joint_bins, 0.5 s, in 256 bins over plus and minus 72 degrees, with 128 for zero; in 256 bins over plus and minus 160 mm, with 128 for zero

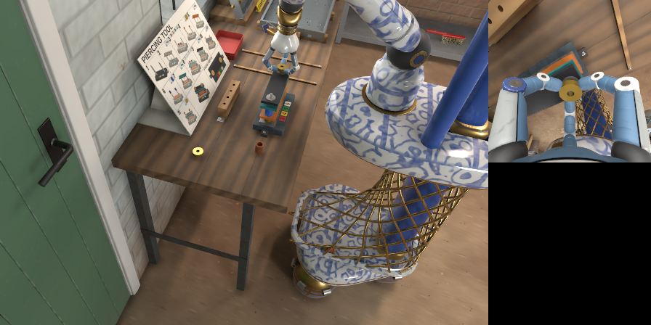R joints -32 44 -61 126 60 46 82, 406 -109 897, 0 1 -100, -88 -48 -1, 27, tips 0 -20 131, 20 11 132, -19 11 132. Torso joints 574. Base. Camera 231 1048 1745, 15 -64 -75, -96 -29 5

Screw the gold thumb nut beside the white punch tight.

122 138 118 127 137 139 191 46 128 122 131 139 133 134 119 135 134 128 128 128 128
